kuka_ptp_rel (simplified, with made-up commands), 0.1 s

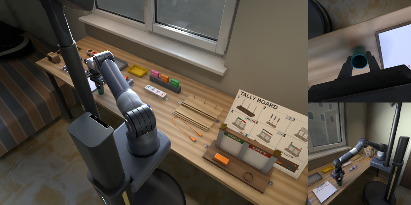R joints -70 78 36 0 65 70, 284 604 820, 0 0 -100, 0 100 0, 37. Torso joints 554. Base. Camera -342 -417 1792, 54 45 -71, 61 -79 -4

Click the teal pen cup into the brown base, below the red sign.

PTP_REL {A1 -0.01, A2 -0.98, A3 0.56, A4 0.00, A5 0.42, A6 0.01}
GRIP(26.8)
